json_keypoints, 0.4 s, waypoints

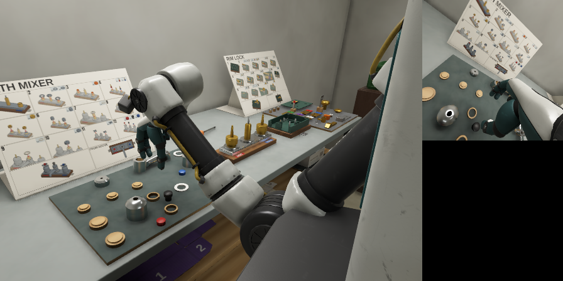R 521 -235 119, 0 -1 -100, 94 -34 0, 57, tips 15 11 124, 24 83 125, 7 83 125, -10 40 66, -22 39 60. Base. Camera 79 219 434, 48 -78 -39, -85 -53 2
{"arm": {"points": [520.9, -234.6, 239.1, 484.3, -222.3, 119.1, 556.8, -248.2, 119.1], "thumb": [15.1, 10.8, 124.2], "index": [23.6, 82.7, 125.4], "middle": [6.5, 82.9, 125.1], "ring": [-10.2, 40.2, 66.1], "little": [-21.6, 38.8, 59.9]}, "base": [0.0, 0.0, 0.000]}

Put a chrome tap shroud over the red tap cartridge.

{"arm": {"points": [513.3, -195.6, 221.3, 474.4, -199.7, 101.5, 551.3, -192.1, 101.2], "thumb": [15.1, 10.6, 124.2], "index": [23.6, 82.8, 125.4], "middle": [6.5, 83.0, 125.0], "ring": [-10.2, 40.1, 66.1], "little": [-21.3, 38.8, 60.0]}}
